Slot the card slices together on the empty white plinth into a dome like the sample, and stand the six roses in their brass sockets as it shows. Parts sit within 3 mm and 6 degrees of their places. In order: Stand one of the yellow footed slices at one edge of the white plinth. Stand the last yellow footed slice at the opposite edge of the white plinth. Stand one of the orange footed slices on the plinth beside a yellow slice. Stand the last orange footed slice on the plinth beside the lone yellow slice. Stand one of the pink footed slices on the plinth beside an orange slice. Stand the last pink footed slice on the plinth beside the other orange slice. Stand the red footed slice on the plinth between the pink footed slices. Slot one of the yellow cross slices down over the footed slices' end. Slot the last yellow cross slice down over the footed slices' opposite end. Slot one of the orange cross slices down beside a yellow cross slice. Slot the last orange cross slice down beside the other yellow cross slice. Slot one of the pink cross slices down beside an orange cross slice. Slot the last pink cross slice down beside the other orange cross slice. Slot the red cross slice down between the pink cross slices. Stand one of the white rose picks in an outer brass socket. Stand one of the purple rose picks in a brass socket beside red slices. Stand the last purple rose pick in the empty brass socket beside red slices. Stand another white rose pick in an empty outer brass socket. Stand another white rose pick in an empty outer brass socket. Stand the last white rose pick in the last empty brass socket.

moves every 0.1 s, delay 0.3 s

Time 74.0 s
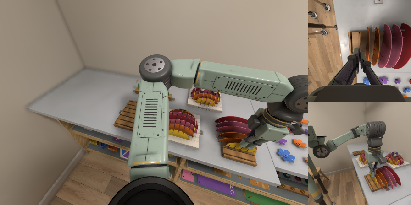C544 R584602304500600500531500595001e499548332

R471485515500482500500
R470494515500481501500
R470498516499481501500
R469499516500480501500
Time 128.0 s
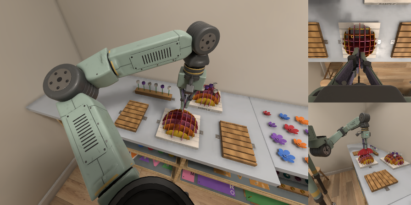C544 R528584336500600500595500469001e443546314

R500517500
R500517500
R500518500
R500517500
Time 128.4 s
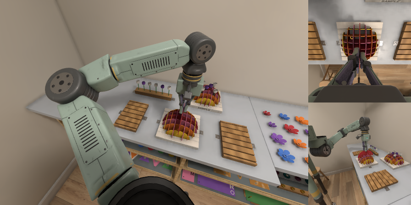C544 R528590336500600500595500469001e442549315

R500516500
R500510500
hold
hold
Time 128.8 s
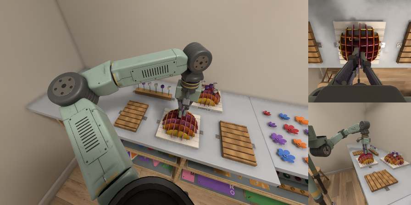C544 R528598337501600501595500469001e441552315

hold
R500500500500500500510
hold
R500497500
R500493500
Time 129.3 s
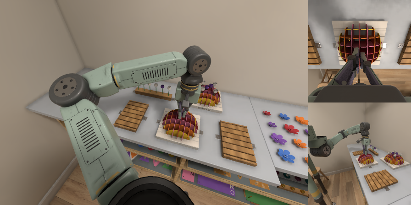C544 R528599337500600500595500469001e441553315

R500491500
R500493500
R500496500500488500500
R500499500500467500500
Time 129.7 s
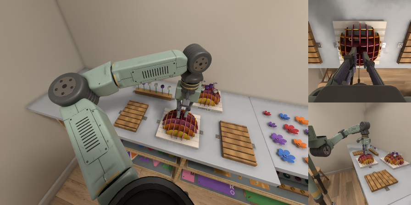C544 R528597337500600500595500469016e441553315

R500500500500452500500
R500500500499447500495e500475489
R500500500500446500500e500486494
R500499500500447500500e500494497
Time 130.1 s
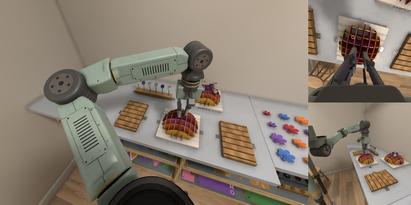C544 R528596337500600500600500499016e442550314

R500500500500447500500e500501500
R500500500500447500500e500498499
R500502500500459500500
R500506500500480500500
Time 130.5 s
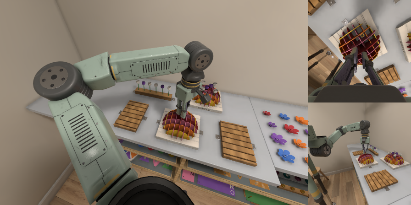C544 R528596337500600500571500570011e442543311

R500510500500494500500
R500511500
R500509500
hold
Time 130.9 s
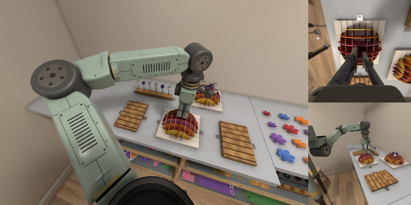C544 R528598337500600500531500595011e442542311

hold
R499496504
R498488510
R496485527
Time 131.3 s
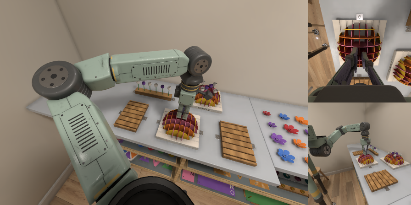C544 R528599337500600501531499595011e442543311

R493489542500500500523
R491495553
R490499555
R490500556500500499500
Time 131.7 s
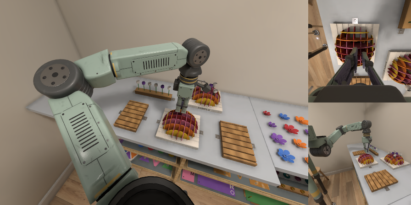C544 R527595345500600500531500595011e443542312

R490501555
R490501557
R491501554
R493503544
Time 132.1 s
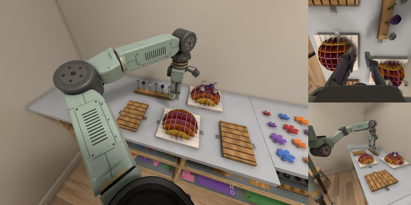C544 R523594368501600499530501595033e448545317

R495505530
R497503516
R499502506
hold
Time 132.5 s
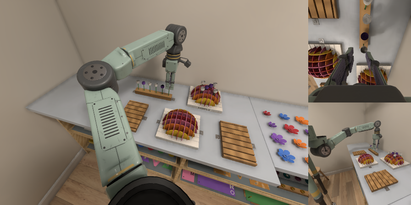C544 R520595388501600498531501595034e457548323

hold
R501505500
R501511500501501501500
R501514500
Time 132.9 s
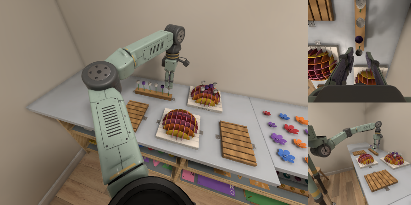C544 R519596391501600499531501595034e459549325

R501512500
R500508499
hold
hold
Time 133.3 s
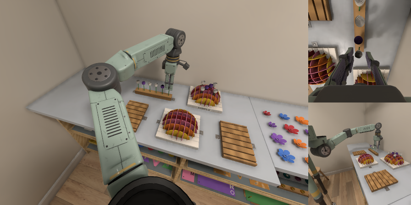C544 R519600391500600500532500595034e459551325

R500499501500499500485
hold
R500500500
hold
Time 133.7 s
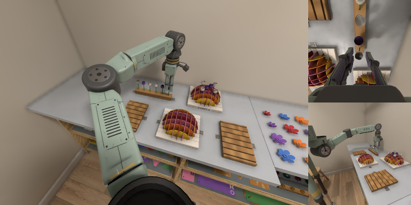C544 R519601391500600500531500595034e458552325

hold
hold
R500498500
R500491500
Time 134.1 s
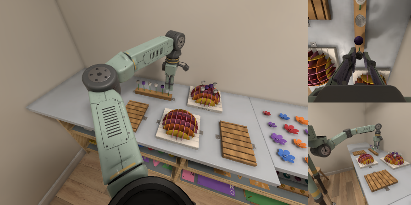C544 R519601391500600500531500595020e458551325

R500481500500500500497
R501469499500500500496
R502462496500500500509
R505457487
R509458476
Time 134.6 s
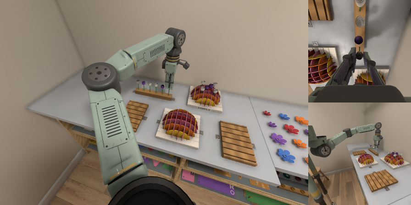C544 R519597391500600500531500595019e459550325

R514466465
R518478457
R519490452
R519496450
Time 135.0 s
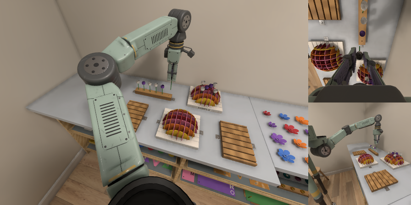C544 R521580385500600500531500595019e460541322

R519499450
R520502450
R519507452e496502499
R518513456e497512505
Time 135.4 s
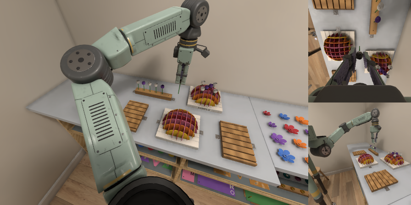C544 R528574368500600501531499595019e456535317

R512526471e496518508
R506537486e495518507
R502536495
R500528498
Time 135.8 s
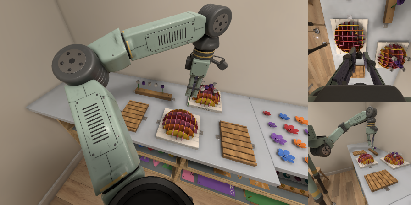C544 R537577345500600501531499595019e454536316

R500515500
R500505500
hold
R500500500
